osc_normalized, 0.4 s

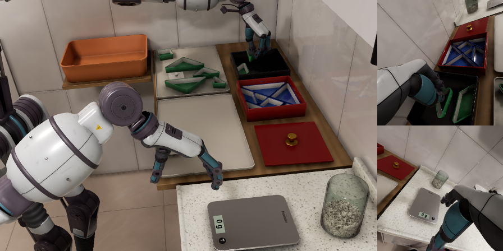R 597 -122 204, 0 0 -100, 97 26 0, 119, tips 21 -14 152, 30 130 154, 6 130 154. L 558 771 104, -5 2 -100, -94 33 5, 0, tips 21 -50 153, 33 -67 154, 9 -69 154. Base. Camera 899 -774 864, -32 75 -58, 93 36 -6

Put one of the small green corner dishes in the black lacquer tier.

[0.000, 0.000, 0.000, 0.000, 0.000, 0.000, -1.00, 0.000, 0.000, 0.000, 0.000, 0.000, 0.000, 0.000, 0.000, 0.000, 0.010, 0.001, -0.231, 0.001, -0.001, 0.036, 1.00, 0.000, 0.000, 0.000, 0.000, 0.000, 0.000, 0.000, 0.000, 0.000, 0.000, 0.000, 0.000]
